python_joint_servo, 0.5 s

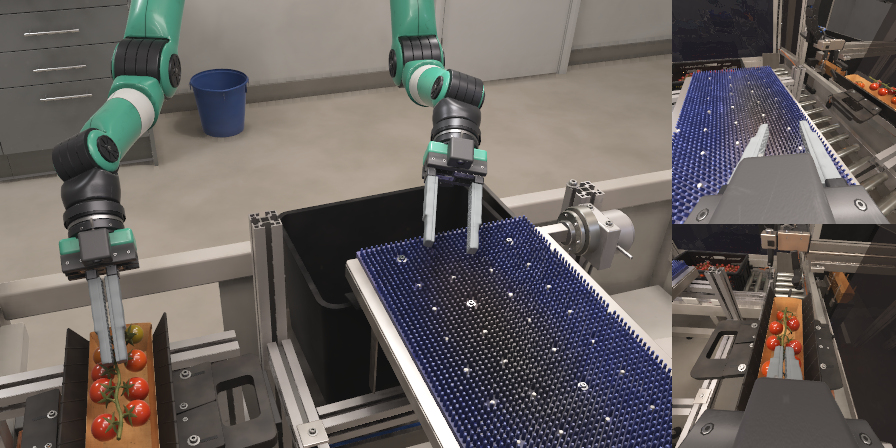R joints 23 41 51 27 -44 -32, 620 -380 24, 81 0 -59, -2 -100 -3, 3. L joints -9 24 83 20 -46 -12, 580 46 65, 81 -38 -44, -35 -92 16, 45. Torso joints 351. Base. Camera 1222 -314 566, -79 25 -55, 30 95 1
right.servo_j([0.403, 0.716, 0.891, 0.475, -0.765, -0.565])
right.gripper.move(0.003)
left.servo_j([-0.156, 0.416, 1.451, 0.358, -0.805, -0.208])
left.gripper.move(0.045)
torso.move(0.351)
base.move(0.000, 0.000, 0.000)

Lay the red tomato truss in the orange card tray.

right.servo_j([0.405, 0.747, 0.744, 0.529, -0.680, -0.639])
right.gripper.move(0.000)
left.servo_j([-0.156, 0.416, 1.450, 0.358, -0.803, -0.209])
